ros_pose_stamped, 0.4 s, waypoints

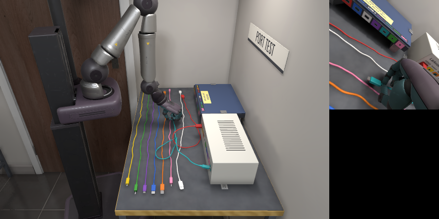R 402 -43 14, 1 1 -100, 96 -27 0, 0, tips 17 37 106, 19 52 108, 7 44 69, -10 41 61, -22 40 55. Base. Camera 104 -1018 710, 21 82 -52, 97 -26 -1
pose: {position: {x: 0.4015, y: -0.0428, z: 0.0136}, orientation: {x: -0.797, y: -0.604, z: -0.004, w: 0.000}}
gripper: {position: 0.0000}
thumb: {thumb_x: 0.0169, thumb_y: 0.0372, thumb_z: 0.1064}
index: {index_x: 0.0190, index_y: 0.0519, index_z: 0.1080}
middle: {middle_x: 0.0068, middle_y: 0.0438, middle_z: 0.0691}
ring: {ring_x: -0.0096, ring_y: 0.0408, ring_z: 0.0614}
little: {little_x: -0.0216, little_y: 0.0400, little_z: 0.0555}
base: {forward: 0.0000, left: 0.0000, turn_left: 0.000}

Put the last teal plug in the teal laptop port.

pose: {position: {x: 0.4101, y: -0.0337, z: 0.0207}, orientation: {x: -0.878, y: -0.479, z: -0.012, w: -0.020}}
thumb: {thumb_x: 0.0181, thumb_y: 0.0414, thumb_z: 0.1048}
index: {index_x: 0.0194, index_y: 0.0477, index_z: 0.1054}
middle: {middle_x: 0.0058, middle_y: 0.0436, middle_z: 0.0707}
ring: {ring_x: -0.0096, ring_y: 0.0406, ring_z: 0.0614}
little: {little_x: -0.0207, little_y: 0.0400, little_z: 0.0561}
base: {forward: 0.0003, left: -0.0003, turn_left: 0.000}
